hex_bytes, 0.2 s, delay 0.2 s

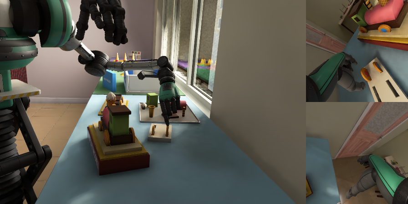R -101 4 460, 0 100 0, 78 0 -62, 96, tips 15 -12 123, 21 106 124, 4 106 125, -13 107 122, -28 104 102. L 69 299 844, 19 98 -8, 9 6 99, 42, tips 15 -7 124, 15 -86 125, 6 -43 74, -10 -40 66, -22 -39 59. Base. Camera 1198, 1 27 96, 100 -5 0

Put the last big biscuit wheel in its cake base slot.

80080080080080080000080080080080080080080080080080080080080080080081E81889A8107F77FE8F0800800800800800800800800800800800800800800800800800800
